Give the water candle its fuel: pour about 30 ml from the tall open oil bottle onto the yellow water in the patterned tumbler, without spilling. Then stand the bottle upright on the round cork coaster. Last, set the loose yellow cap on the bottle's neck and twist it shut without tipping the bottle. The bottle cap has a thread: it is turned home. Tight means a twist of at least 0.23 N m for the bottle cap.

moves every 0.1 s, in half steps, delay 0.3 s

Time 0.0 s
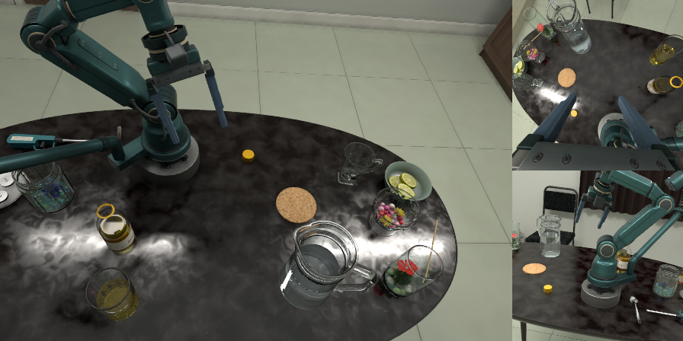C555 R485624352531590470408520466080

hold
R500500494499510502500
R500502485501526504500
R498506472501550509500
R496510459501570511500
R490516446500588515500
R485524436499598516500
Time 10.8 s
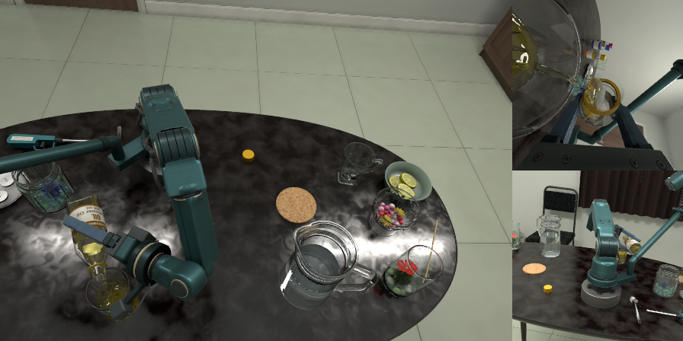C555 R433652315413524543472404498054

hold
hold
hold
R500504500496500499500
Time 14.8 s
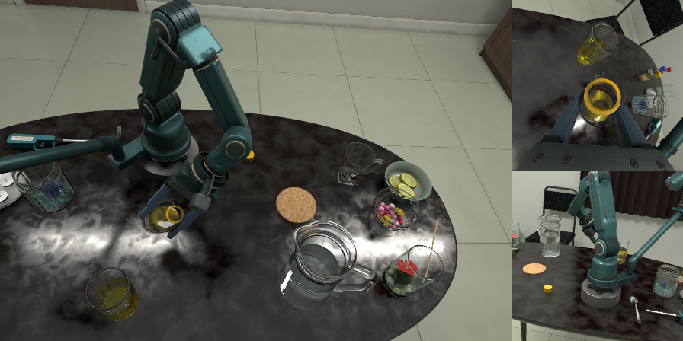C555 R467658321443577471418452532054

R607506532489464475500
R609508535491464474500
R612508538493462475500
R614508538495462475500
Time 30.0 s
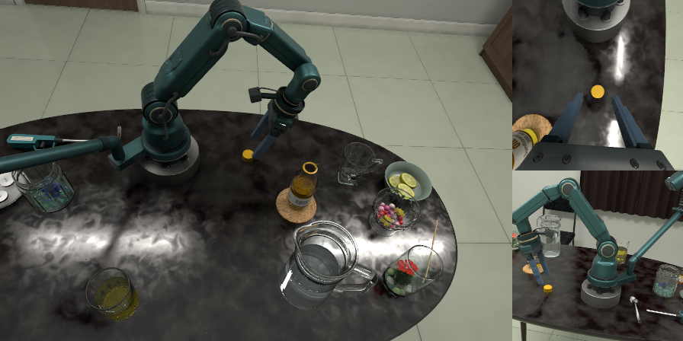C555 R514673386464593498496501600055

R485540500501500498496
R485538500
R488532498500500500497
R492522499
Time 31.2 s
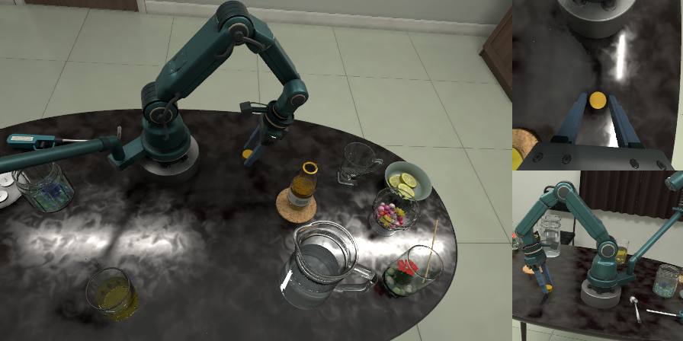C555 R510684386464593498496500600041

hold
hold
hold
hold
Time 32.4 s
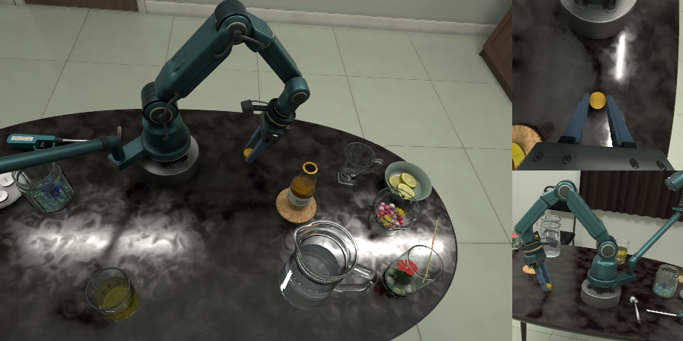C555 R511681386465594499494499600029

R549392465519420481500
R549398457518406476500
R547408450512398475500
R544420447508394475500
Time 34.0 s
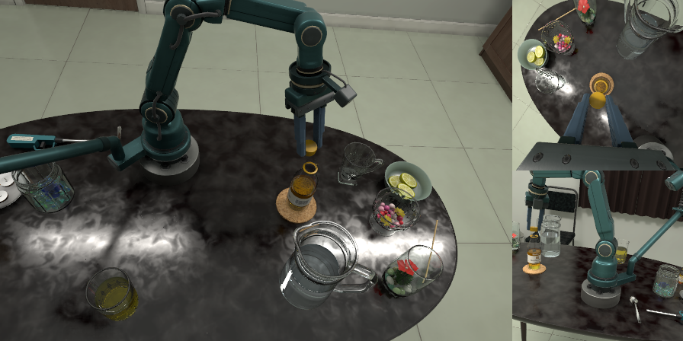C555 R539637356522596482419507442029

R502504494
hold
hold
hold
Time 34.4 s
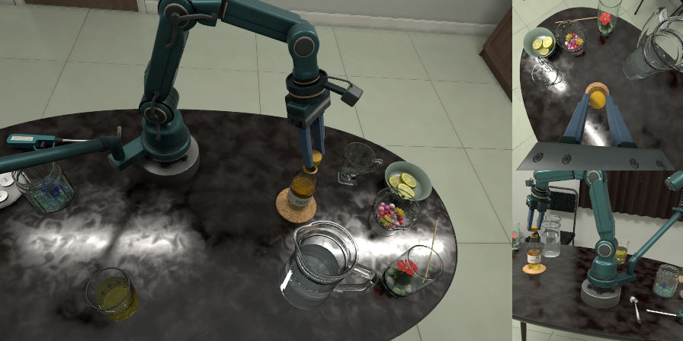C555 R541638352528594479438501422029

hold
hold
hold
R500502500
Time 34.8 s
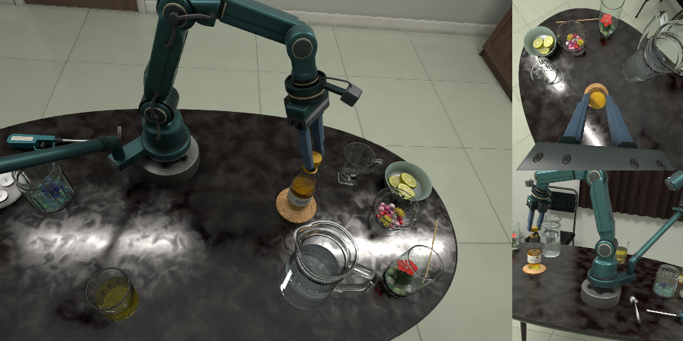C555 R541639351529593478439500421029

R500504500
R500508500
R500510500
R500512500
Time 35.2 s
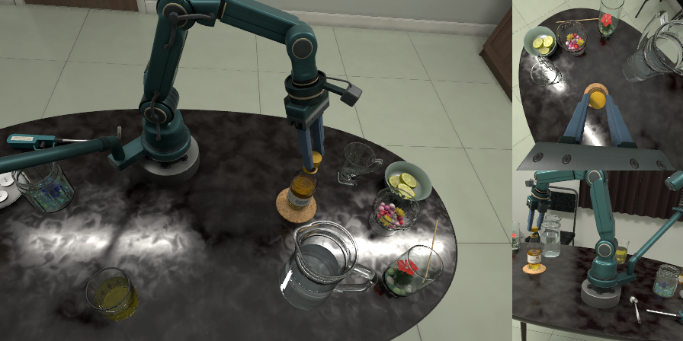C555 R541639351529593478439500421029

R500512500
R500512500
R500512500
R500512500
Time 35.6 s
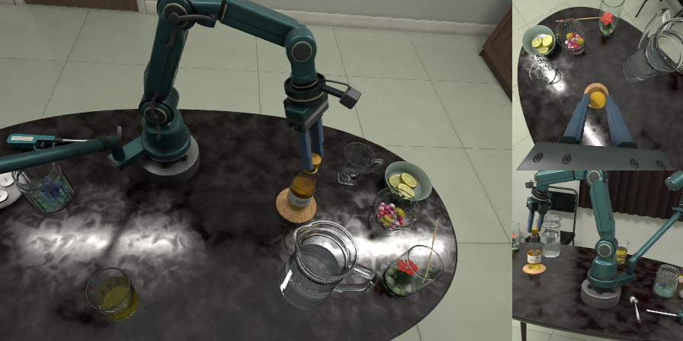C555 R541640351529593478439500421029

hold
R500500500
hold
hold
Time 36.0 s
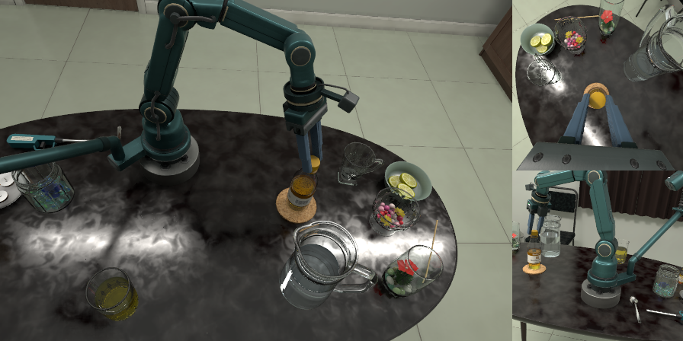C555 R541642351529593478439500421029

hold
hold
hold
R500500500500500500515
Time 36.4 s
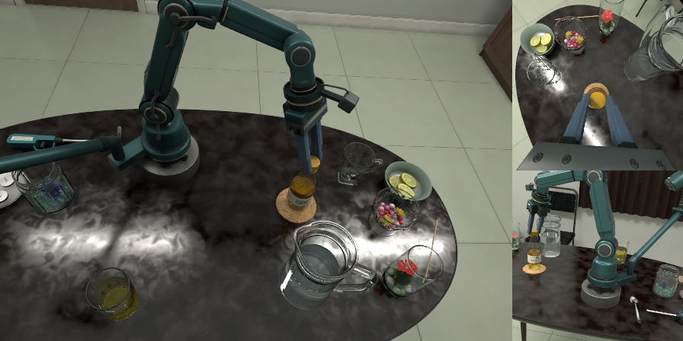C555 R541642351529593478439500421029

hold
hold
R500500500506500506500
R500502500512500514500
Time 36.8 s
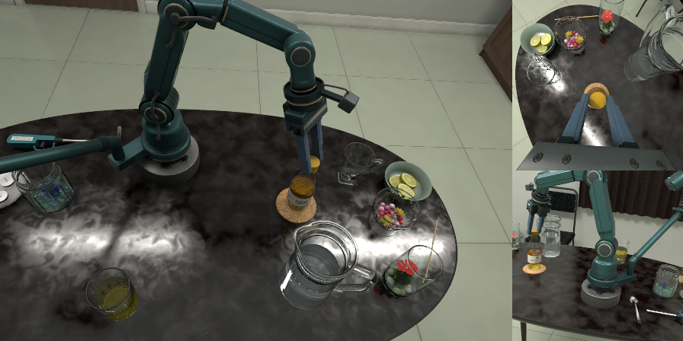C555 R541642351529593478439500421043

R498504499519498525500
R497504501525498533500
R497502503527498534500
R497502503524498531500
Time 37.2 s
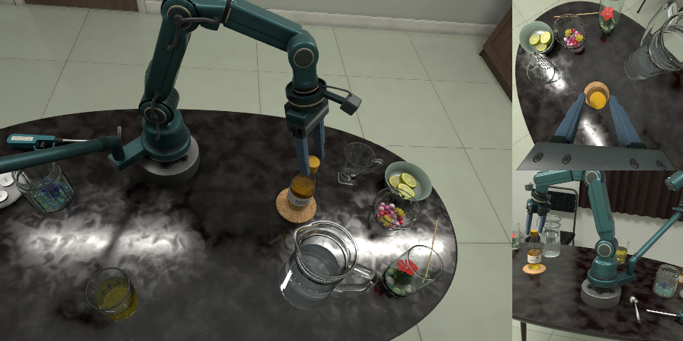C555 R541642351525595481439501421044

R499502502516500522500
R499500502508500513460
R500500500504500506460
R500500500501500503460
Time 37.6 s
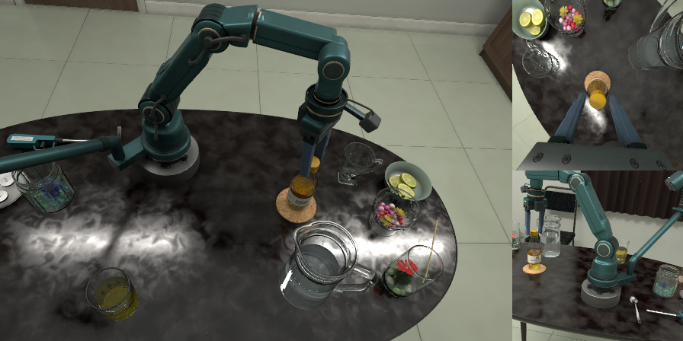C555 R541643352506600496440501420044

R500500500500500500490
R500500500500500500490
R500500500500500500490
hold
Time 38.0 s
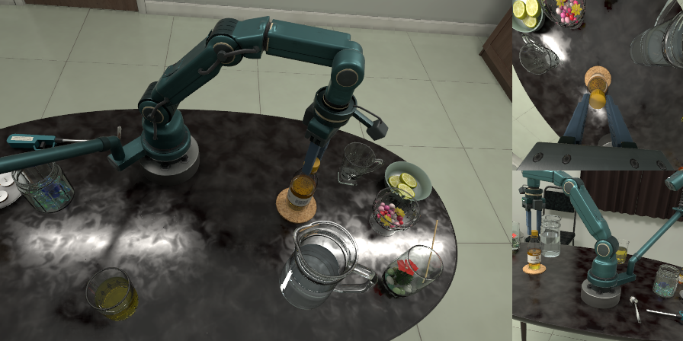C555 R541643352500600500440500420029

hold
hold
hold
R500502500500514500500
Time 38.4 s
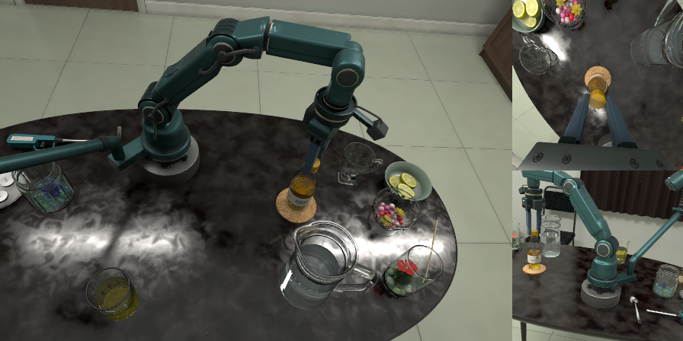C555 R541643352500600500440500420029

R500504500500530500500
R500506500500560500500
R500508500500586500500
R500508500500610500500
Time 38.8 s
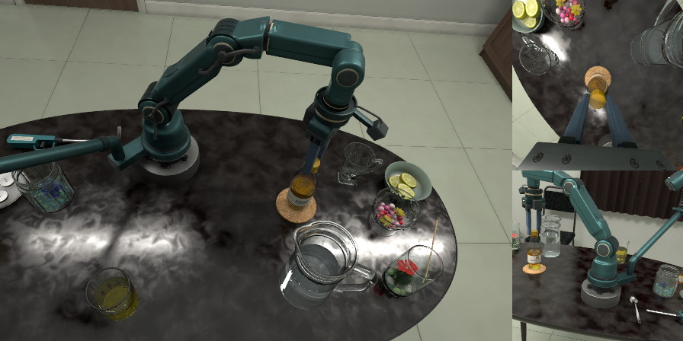C555 R541643352500600500438500421029

R500510500502626501500
R500510500502634501500
R500510500502636501500
R500512500502636501500
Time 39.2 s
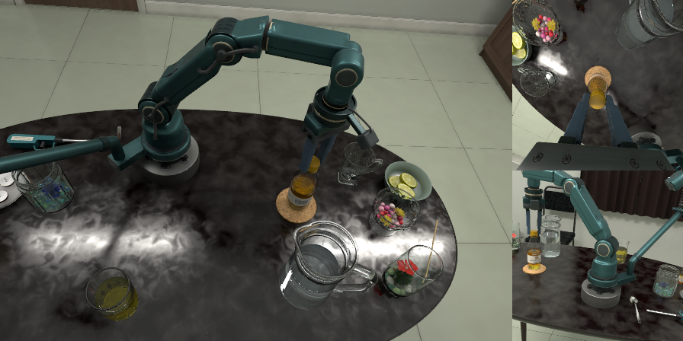C555 R541643352501600500410501456029

R500512500502636501500
R500512500502638501500
R500512500502638501500
R502514501502638501500
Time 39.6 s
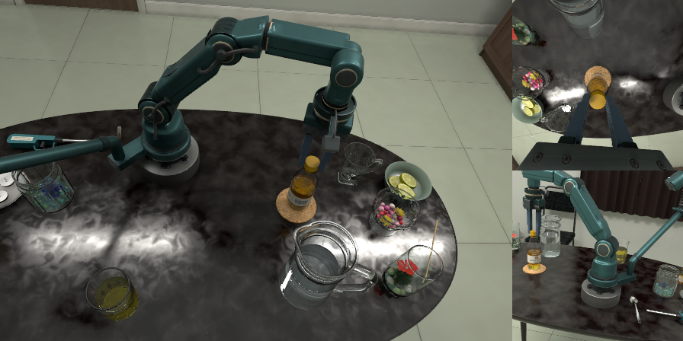C555 R541643352501600500406501535029

R502514501502636501500
R502514501502636501500
R500516500500636500500
R500516500500638500500
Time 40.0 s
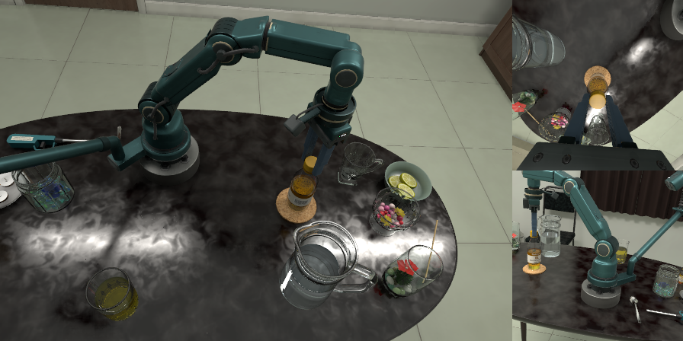C555 R541643352501600500462500593029

R500516500502638501500
R500516500502638501500
R500518500502632501500
R500518500502614501500
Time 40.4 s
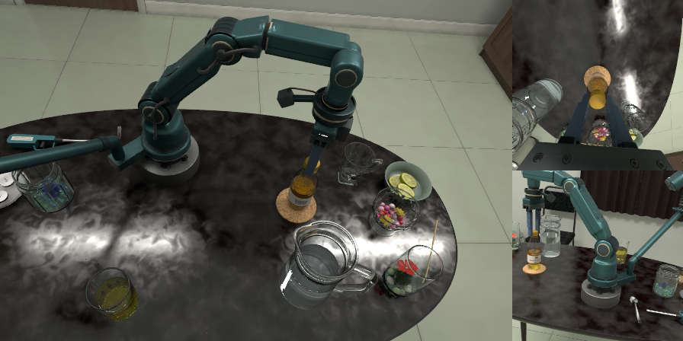C555 R541644352501600500542500591029

R500518500502588501500
R500518500502552501500
R500518500501524503500
hold
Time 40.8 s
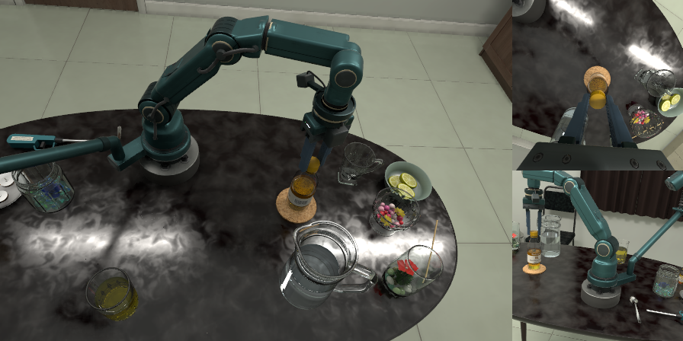C555 R541644352501600500594499534029

hold
hold
R500520500500512500500
R500522500502526501500
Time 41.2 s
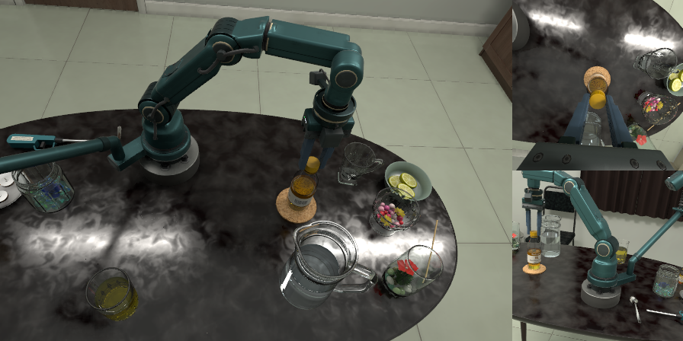C555 R541644352501600500599499512029

R500526500502546501500
R500528500501562503500
R500528500501572503500
R500528500501576503500
